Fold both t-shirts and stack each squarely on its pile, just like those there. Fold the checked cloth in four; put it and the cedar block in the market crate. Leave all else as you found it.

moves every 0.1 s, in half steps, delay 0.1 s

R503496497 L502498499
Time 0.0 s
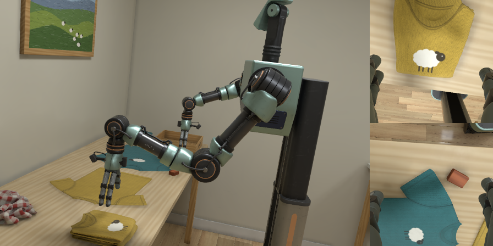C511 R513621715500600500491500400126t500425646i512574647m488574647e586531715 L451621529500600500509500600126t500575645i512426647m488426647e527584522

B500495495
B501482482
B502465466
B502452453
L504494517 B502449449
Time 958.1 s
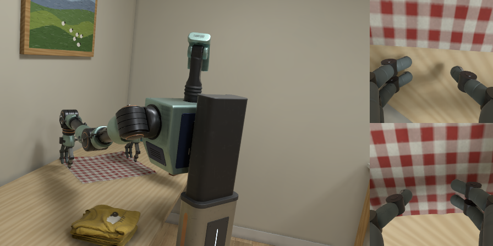C511 R444647716500600500440500580051t500465646i512534647m488534647e501597660 L371647662500600500560500420052t500535646i512466647m488466647e419594598

hold
hold
B502497500
B510488500
B519477500
L505498506498500501500 B525471501
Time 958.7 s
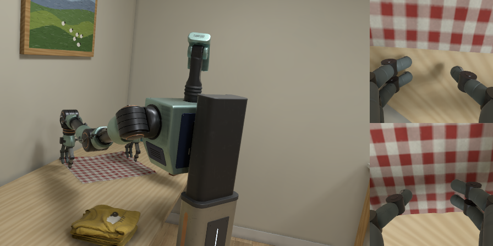C511 R444646717500600501440500580051t500465646i512534647m488534647e502597662 L371646663501600501560500420052t500535646i512466647m488466647e419595600

B523473500
B514483500
L500496487
hold
hold
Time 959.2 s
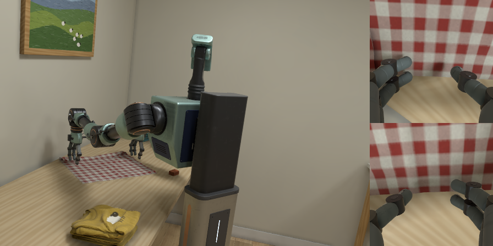C511 R447648733500600499440500580051t500465646i512534647m488534647e504597675 L375647679500600499560499420052t500535646i512466647m488466647e423595613

hold
hold
hold
hold
hold
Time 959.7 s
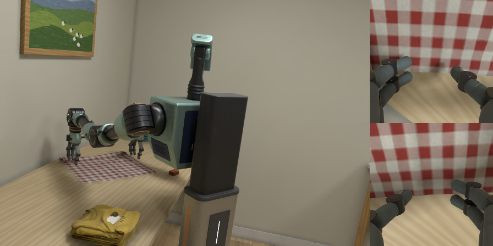C511 R447647731500600500440500580051t500465646i512534647m488534647e504597675 L374647677500600500560500420052t500535646i512466647m488466647e422594613

hold
hold
R502506499 L503506500
R502514499 L503514500
R502522499 L503522500
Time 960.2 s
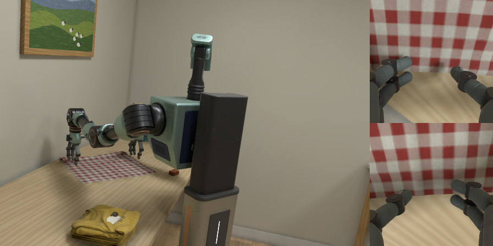C511 R447648731500600500440500580051t500465646i512534647m488534647e504597675 L374648677500600500560500420052t500535646i512466647m488466647e422595613

R500526500 L501524502
R500524500 L501522502
R500518500 L503518500501500502500
L503510497
R502502496
